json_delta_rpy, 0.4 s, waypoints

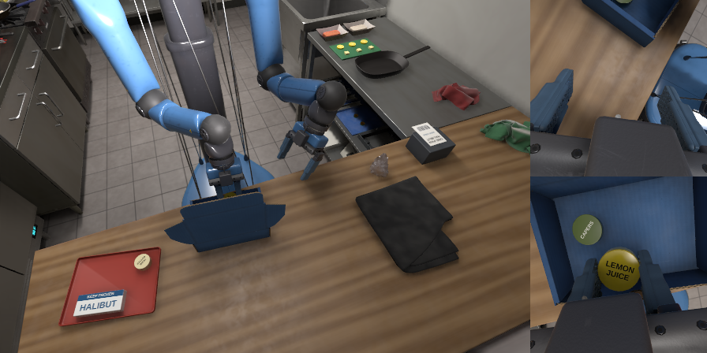R 484 -34 878, 33 -5 -94, -11 -99 1, 42. L 473 171 931, 16 -49 -86, -95 -31 0, 94. Base. Camera 920 -63 1553, -57 18 -80, 34 94 -3

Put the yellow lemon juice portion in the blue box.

{"right": {"position": {"x": -0.3, "y": 13.0, "z": -0.3}, "rotation": {"roll": 0.3, "pitch": -0.1, "yaw": 0.2}, "grip": 0.43}, "left": {"position": {"x": -0.1, "y": -0.3, "z": 0.1}}, "base": {"forward": -0.1, "left": 0.2, "turn_left": 0.0}}
